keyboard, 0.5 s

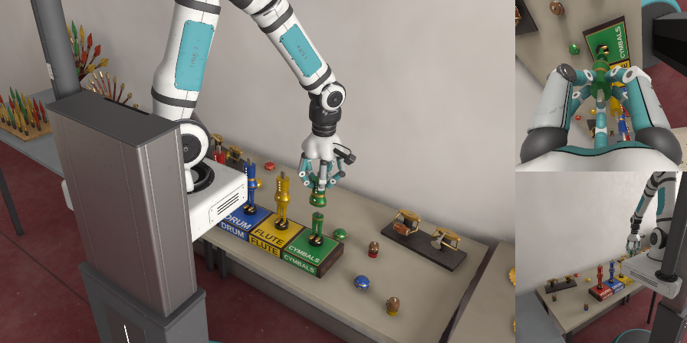R 162 666 1004, 0 100 1, -94 0 33, 32, tips 0 -25 146, 22 -7 146, 14 18 146, -15 20 146, -20 -7 146. Base. Camera 905, 0 53 85, 100 0 0

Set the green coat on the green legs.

> d2 f13 s7 x14
